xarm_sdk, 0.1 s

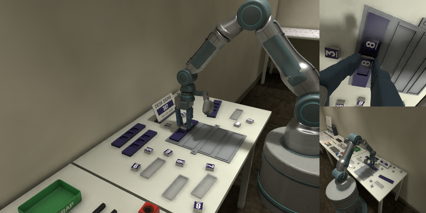R 519 86 39, -9 6 -99, -99 -8 9, 30. Base. Camera -32 1035 678, 54 -72 -44, -80 -60 -1
arm.set_servo_cartesian([518.9, 86.1, 38.6, 175.0, 4.1, -85.8])
arm.set_gripper_position(286)
base.move(0.0, 0.0, 0.0)

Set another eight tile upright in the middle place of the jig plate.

arm.set_servo_cartesian([519.7, 85.0, 34.9, 174.5, 4.0, -85.9])
arm.set_gripper_position(194)
base.move(0.1, -0.1, 0.0)
